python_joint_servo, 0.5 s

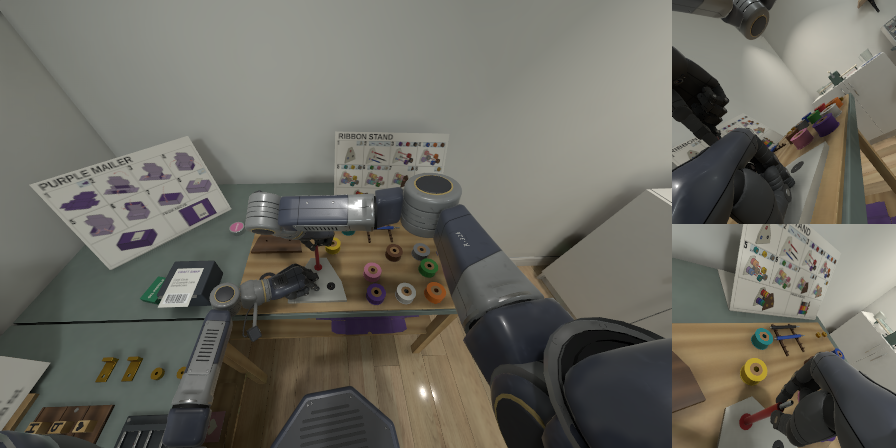R joints -2 84 -94 75 58 -111 132, 500 -15 138, 1 0 -100, 52 -85 1, 0, tips 15 36 124, 16 57 125, 7 45 63, -10 43 56, -22 42 51. L joints 61 10 -68 84 87 -68 -87, 426 0 29, 17 -63 -76, -20 73 -65, 0, tips 21 -44 80, 17 -47 124, 6 -44 75, -10 -40 66, -23 -38 59. Torso joints 580. Base. Camera 109 -11 641, 67 -10 -73, -15 -99 0
right.servo_j([-0.028, 1.464, -1.638, 1.308, 1.010, -1.934, 2.304])
right.gripper.move(0.000)
right.move_thumb(0.015, 0.036, 0.124)
right.move_index(0.016, 0.057, 0.125)
right.move_middle(0.007, 0.045, 0.063)
right.move_ring(-0.010, 0.043, 0.056)
right.move_little(-0.022, 0.042, 0.051)
left.servo_j([1.057, 0.169, -1.191, 1.469, 1.511, -1.186, -1.521])
left.gripper.move(0.000)
left.move_thumb(0.021, -0.044, 0.080)
left.move_index(0.017, -0.047, 0.124)
left.move_middle(0.006, -0.044, 0.075)
left.move_ring(-0.010, -0.040, 0.066)
left.move_little(-0.023, -0.038, 0.059)
torso.move(0.580)
base.move(0.000, 0.000, 0.000)

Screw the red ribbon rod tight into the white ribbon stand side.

right.servo_j([0.144, 1.562, -1.753, 1.581, 0.952, -1.621, 1.949])
right.gripper.move(0.007)
right.move_thumb(0.014, 0.032, 0.124)
right.move_index(0.015, 0.062, 0.126)
right.move_ring(-0.010, 0.044, 0.055)
left.servo_j([1.044, 0.177, -1.192, 1.453, 1.506, -1.170, -1.526])
left.move_index(0.017, -0.039, 0.121)
left.move_ring(-0.010, -0.041, 0.066)
torso.move(0.577)
